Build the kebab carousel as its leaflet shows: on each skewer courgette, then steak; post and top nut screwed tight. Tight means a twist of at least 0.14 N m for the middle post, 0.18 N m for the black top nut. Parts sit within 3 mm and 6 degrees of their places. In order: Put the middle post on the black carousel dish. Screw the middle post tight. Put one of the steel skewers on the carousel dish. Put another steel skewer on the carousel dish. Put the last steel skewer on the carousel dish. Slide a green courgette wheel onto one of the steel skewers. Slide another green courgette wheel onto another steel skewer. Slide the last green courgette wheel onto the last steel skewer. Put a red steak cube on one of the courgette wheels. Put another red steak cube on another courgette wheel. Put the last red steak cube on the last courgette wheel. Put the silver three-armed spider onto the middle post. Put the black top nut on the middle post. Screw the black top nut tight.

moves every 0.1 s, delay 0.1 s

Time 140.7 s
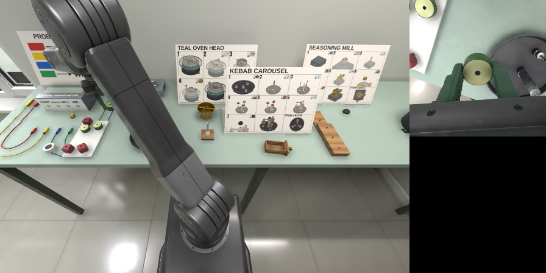C550 R407624398500600500587500550038e456526331 E500550

R553498511
R553499511
R550501511
R545503510
R531509507
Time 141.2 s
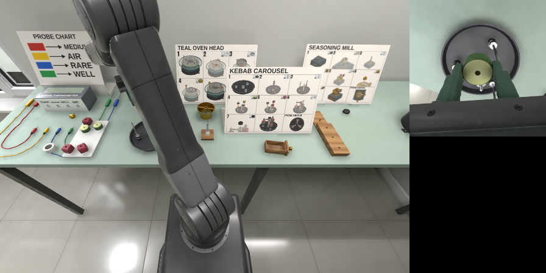C550 R433625404500600500587500550038e468521331 E500550

R516514503
R505510500
R501503499
hold
hold
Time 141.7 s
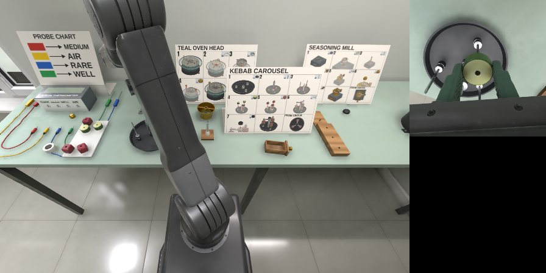C550 R437629405500600500587500550038e469522333 E500550

hold
hold
hold
R501498498
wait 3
R501505499
R502510499
R502510500
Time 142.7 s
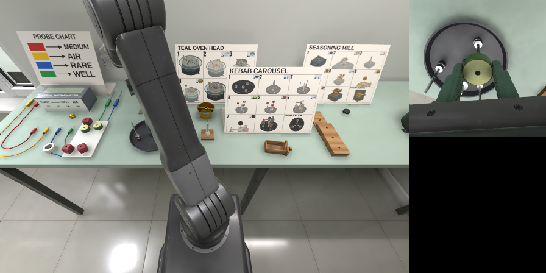C550 R437630405500600500587500550038e468522334 E500550

R501510499
R501514499
R501520499
R501526499
R501529499
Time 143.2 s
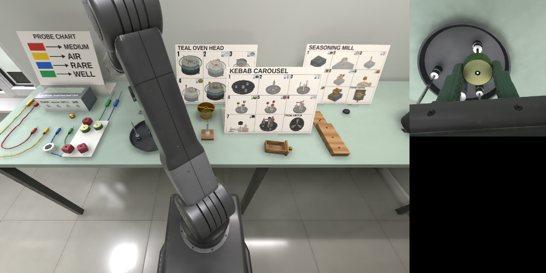C550 R438639405500600500587500550038e465525338 E500550

R501527499
R501522499
R501516499
R501511499
R501505499
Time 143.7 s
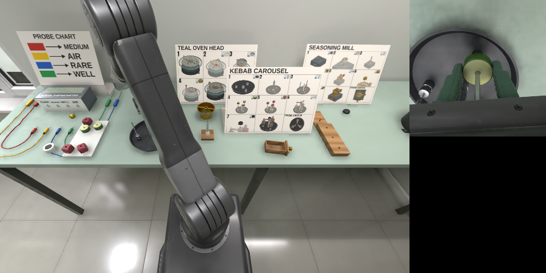C550 R438652405500600500587500550038e462530343 E500550

hold
hold
R501500499500500501514
R501500499500500501510
hold
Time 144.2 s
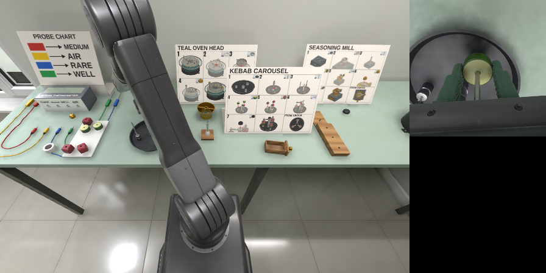C550 R438653405499600500587501550038e462530343 E500550

hold
hold
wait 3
R500487499
R500474499
R501464499
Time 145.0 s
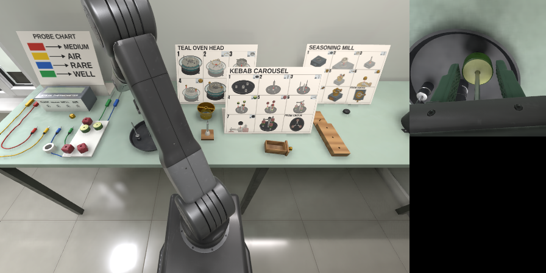C550 R437650405499600500587501550048e464527341 E500550

R500460499500501500500
R492461498500503500500
R482466497500506500500
R467480496500510500500
R454493494500514500500
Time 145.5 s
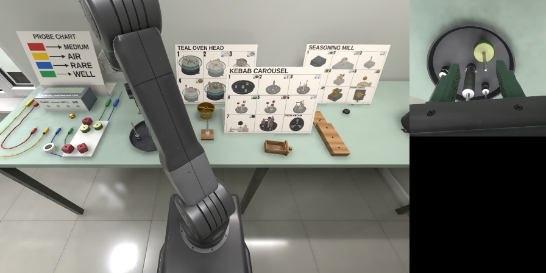C550 R432630405499600500590500544048e465523334 E500550

R448500493500516500500
R448500493500517500500
R449499494500516500500
R449499494500516501500
R449501493500516501500
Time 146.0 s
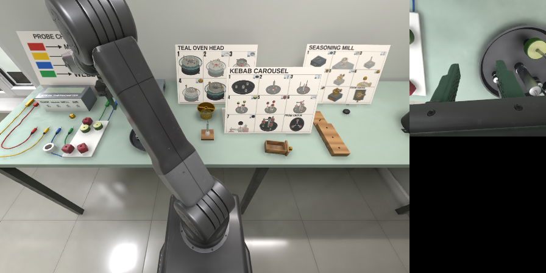C550 R403630402500600500599500515048e450531335 E500550

R449503493500516501500
R449506494500516501500
R450510494500517500500
R452514494500517500500
R453518494500516501500
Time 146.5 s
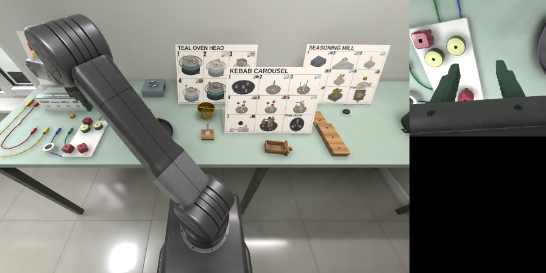C550 R375634399501600500599499483048e433544336 E500550

R457521494500515501500
R463524495500513501500
R477522496501508501500
R490518498501504501500
R498509499
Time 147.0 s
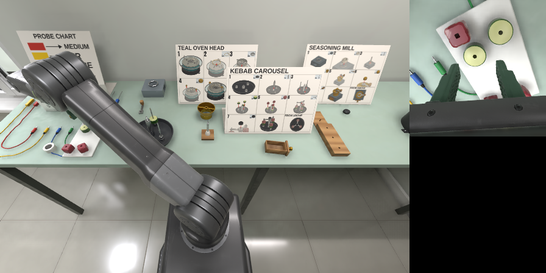C550 R356646397500600500592500462048e422558338 E500550

hold
R501499499
hold
R501500499
R501506499
R501514499
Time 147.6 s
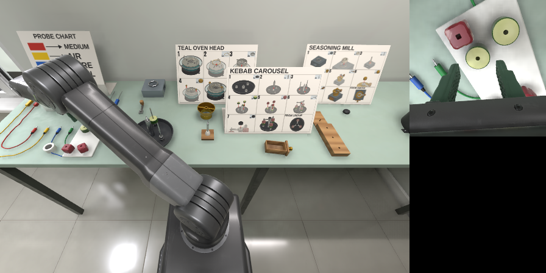C550 R356648397500600501592501461048e421559338 E500550

R501519499
R501520499
R501517499
R501512499
R501505499500500500500
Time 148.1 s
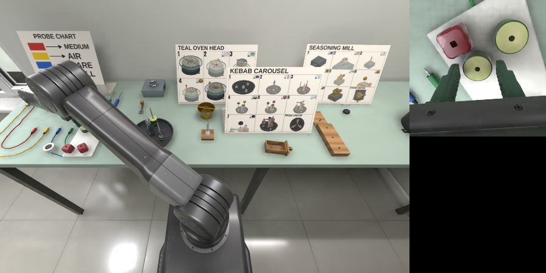C550 R356658397500600500592500461048e419563339 E500550

R501501499
hold
hold
R501499499500500500486
hold
hold
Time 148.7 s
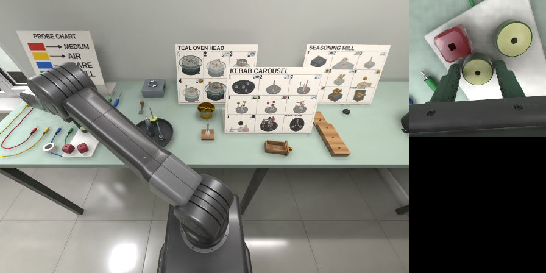C550 R356659397500600500592500461044e419563339 E500550

hold
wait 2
R501493499500500500494
R502481499
R508469498
R517461496
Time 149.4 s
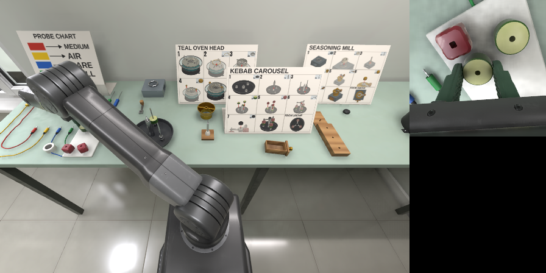C550 R356654396500600500592500461039e421559338 E500550

R525458494
R531458493
R537461492
R541465491
R545471490
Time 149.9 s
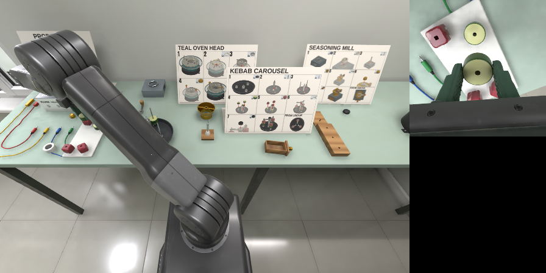C550 R372633393500600500592501461039e437539332 E500550

R548478490
R550484490
R551490489
R553494489
R553497489
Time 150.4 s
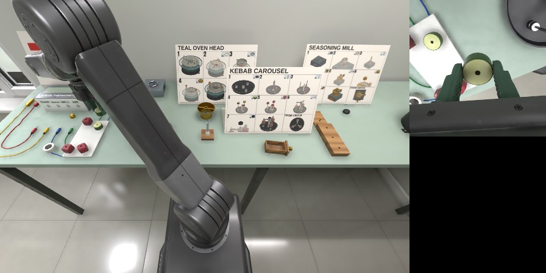C550 R398624388500600500592500461039e456523325 E500550

R551499489
R548502489
R538506492
R523512495
R509513498
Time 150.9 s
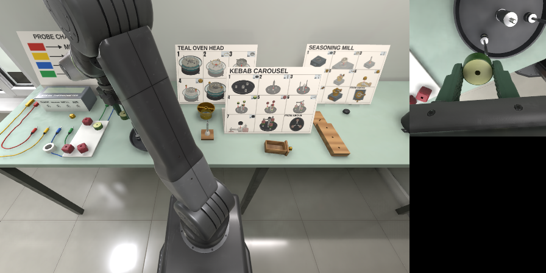C550 R422626383500600500592500461039e467517320 E500550

R503507499
hold
hold
hold
R500504499
R500509499
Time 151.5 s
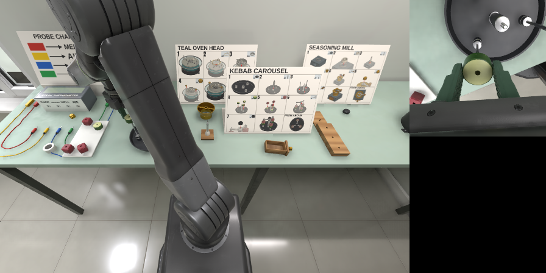C550 R423629382500600500592500461039e467518320 E500550

R500511499
R501510500
R501514500
R501520499
R501526499
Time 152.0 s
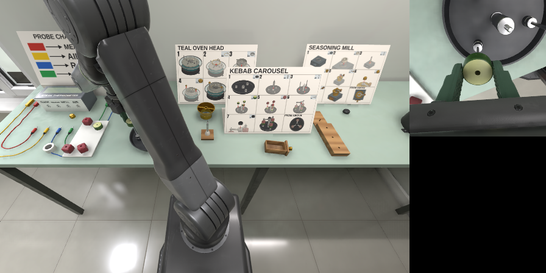C550 R423636382500600500592500461039e463520324 E500550

R501530499
R501527500
R501523499
R501517499
R501511500
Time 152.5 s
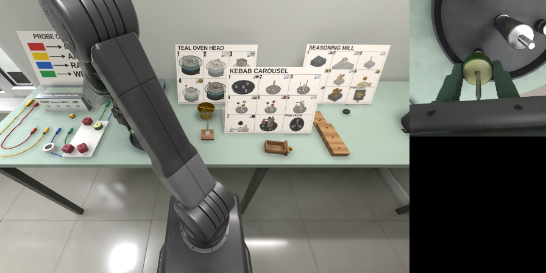C550 R423651382500600500592500461039e457525329 E500550

hold
R501501499
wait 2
R501500499500500500514
R501500499500500500509
hold
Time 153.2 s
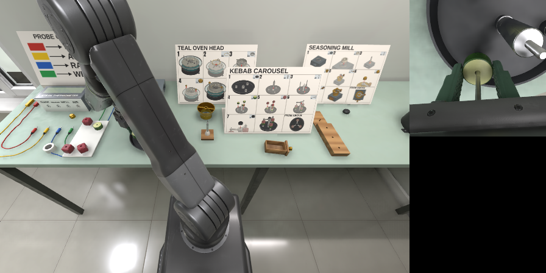C550 R423653382500600500592500461039e456525330 E500550

hold
hold
hold
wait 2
R501487500
R501473500
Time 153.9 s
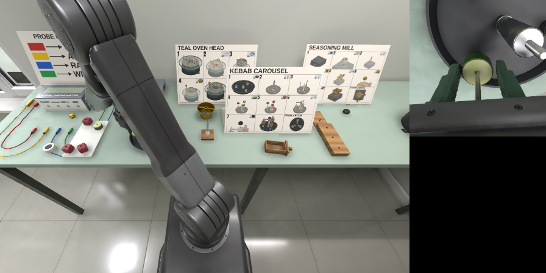C550 R423651382500600500592500461048e457525329 E500550

R501463499
R499459500500499501500
R492461502500496500500
R483467505500492500500
R472481509500487500500
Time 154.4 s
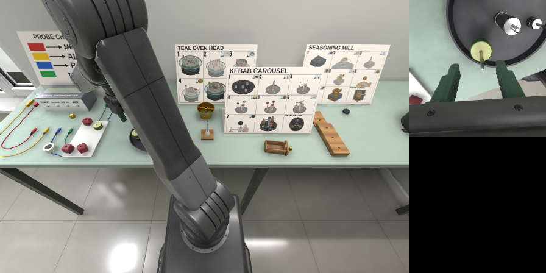C550 R419631384500600500594500467048e463519322 E500550

R465494512500483500500
R461501513500482500500
R460500513500482500500
R461499513500482500500
R461500513500481501500
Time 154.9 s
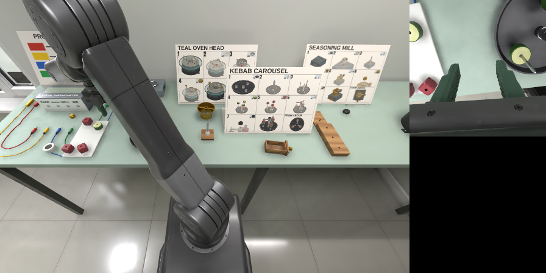C550 R398630391500600500600500500048e451527329 E500550

R461500513500481501500
R461499513500482500500
R461500513500482500500
R462502512500482501500
R469508510501482501500
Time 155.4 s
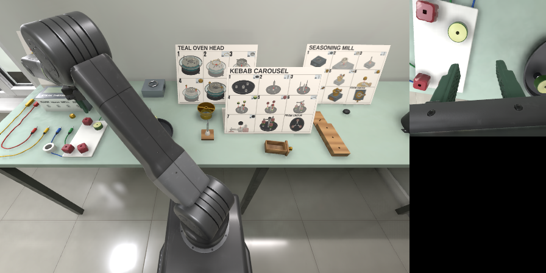C550 R376630398500600499594500535048e437541336 E500550

R477516508501482501500
R487526504500483500500
R495533501500485500500
R500530499500490501500
R501522499500495501500
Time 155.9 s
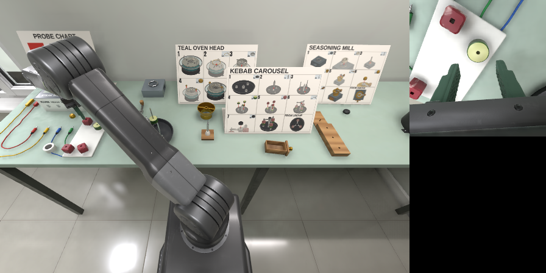C550 R369645401500600499580500560048e429550340 E500550

R502512499
R501503499
hold
hold
R501506500
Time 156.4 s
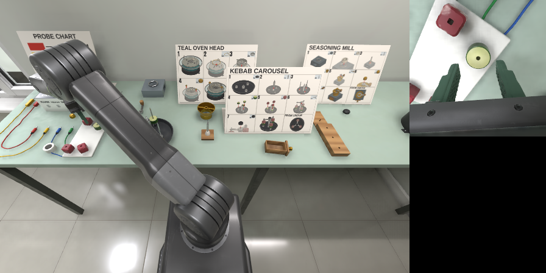C550 R369648401500600499579501561048e429551340 E500550

R501514500
R501519499
R501520499501500500500
R501517499
R501512499
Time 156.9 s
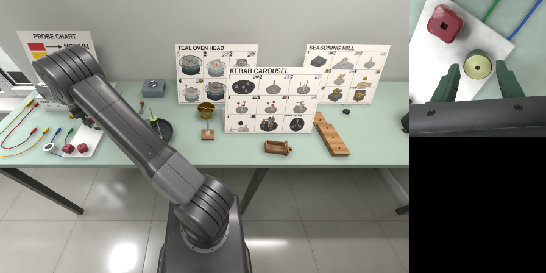C550 R369657401500600500579500561048e426555342 E500550

R501506499
hold
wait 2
R501499499500500500486
hold
hold
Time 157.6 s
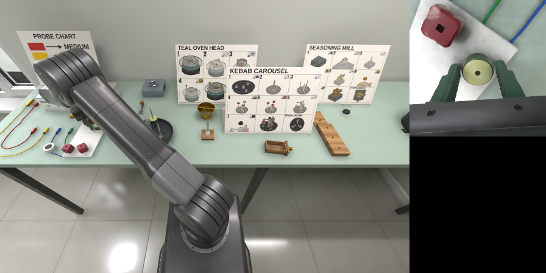C550 R369659401500600500579500561048e426556342 E500550

hold
hold
hold
R501492499500500500495
R502481499
R509469497
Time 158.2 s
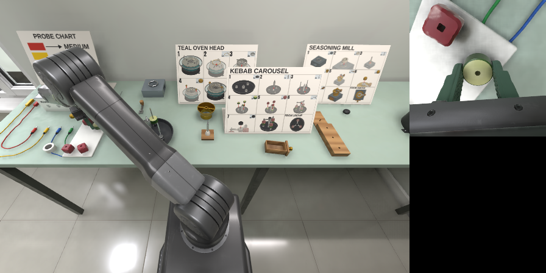C550 R370656401500600500579500561038e427554341 E500550

R520462495
R528458493
R533458492
R537461491
R540464490
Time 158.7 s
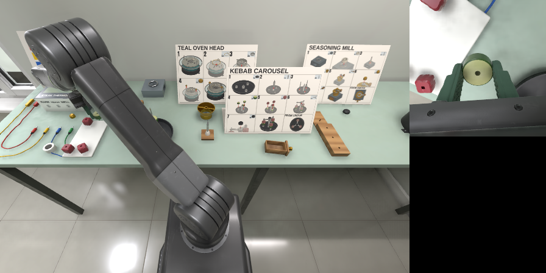C550 R384635398500600500579500561038e441537335 E500550

R544469488
R548477488
R550485487
R552492487
R553496487
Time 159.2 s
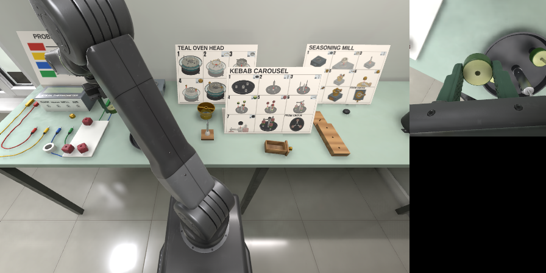C550 R410624391500600500579500561038e460522326 E500550

R553498487
R553499487
R553499487
R552500488
R550501488
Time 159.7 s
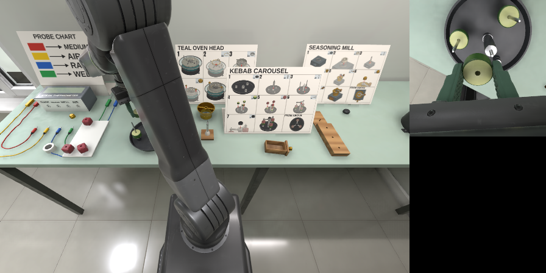C550 R438624384500600500579500561038e476514317 E500550

R539506490
R523513494
R509513498
R502507499
R501501499
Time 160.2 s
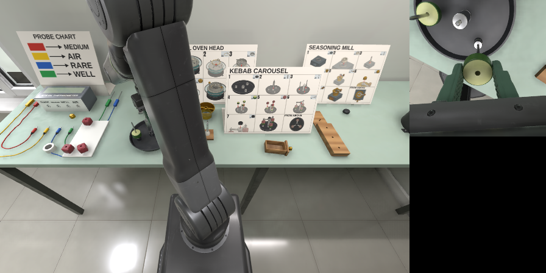C550 R449629381500600500579500561038e480513315 E500550

hold
hold
R501504500
R501510500500501501500
R501511500
R501510499
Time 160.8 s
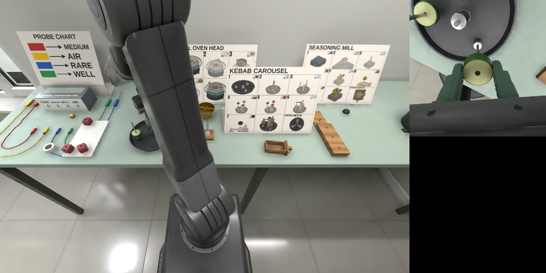C550 R450632381499600500580501560038e479513317 E500550

R501514499
R501520499
R500527500
R500530500
R501527500
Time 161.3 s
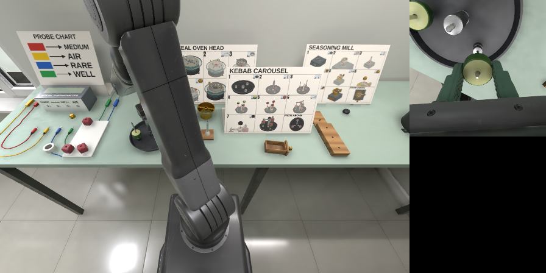C550 R450643381499600500580501560038e473517325 E500550

R501523499
R501517499
R501511499
R501505499
hold
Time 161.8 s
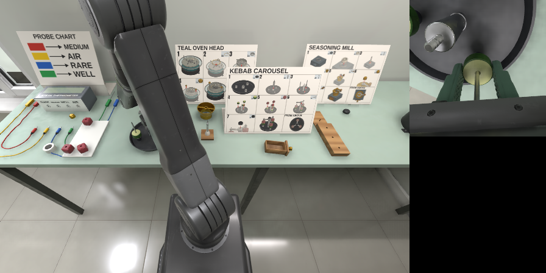C550 R450653381499600500580501560038e469520330 E500550

hold
R501500499500500500514
R501500499500500500510
hold
hold
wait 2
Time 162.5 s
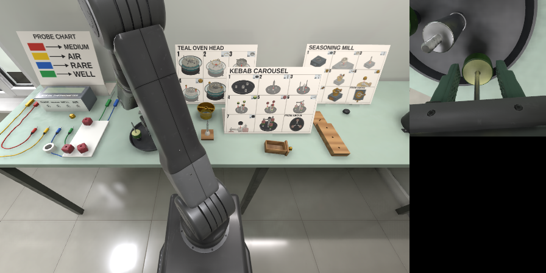C550 R450653381499600500580500560048e469520330 E500550

R500499500
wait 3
R501488499
R501476499
R501465499
R500460500500500500494
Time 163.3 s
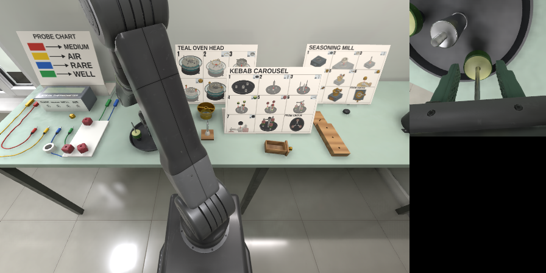C550 R450646381499600500580500560048e474517324 E500550

R494459499500498500500
R485464497500496500500
R470474494500494500500
R457483492500491500500
R451489492500489500500
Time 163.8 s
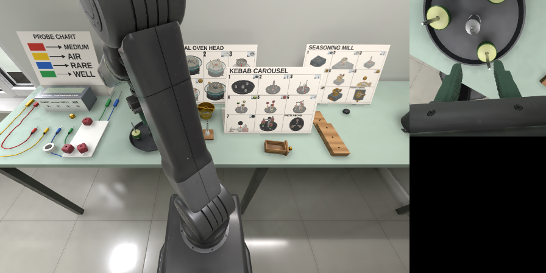C550 R440628380499600500575500566042e475514316 E500550

R450492492500489500500
R450494491500489500500
R450495491499489500500
R449496491499489501500
R449497492500489501500
